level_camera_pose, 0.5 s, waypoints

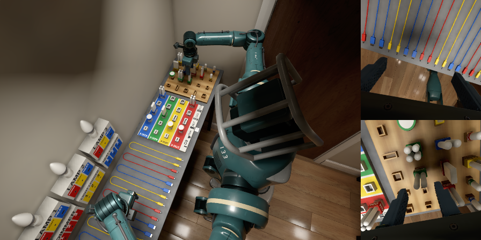R 18 908 828, 0 100 0, 37 0 93, 45. L -215 812 68, 0 100 0, 27 0 96, 110. Base. Camera 1045, -3 87 48, 100 4 0
R505727457500600500537500593045 L446703267500600500527500596110 B500500500

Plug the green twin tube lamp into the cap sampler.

R504748457
